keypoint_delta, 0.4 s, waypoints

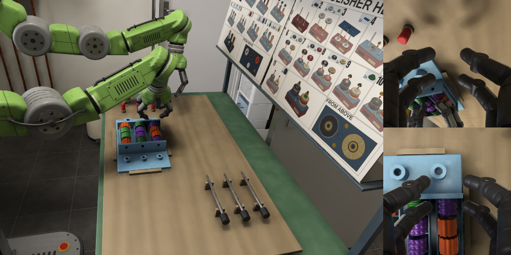R -89 485 833, -11 87 47, 97 -1 24, 37, tips 18 -27 147, 18 26 147, -18 27 147, -18 -28 147. L -36 471 971, -4 97 -26, 99 0 -16, 28, tips 18 22 147, 18 -22 146, -18 -22 147, -18 22 146. Base. Camera 582, 5 54 84, 100 -9 0

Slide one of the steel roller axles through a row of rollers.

R501486501499500498499501498t500500500i500500500m500500500r500501500 L500500500495500501504499499i500500500m500500500r500500500 B500500500
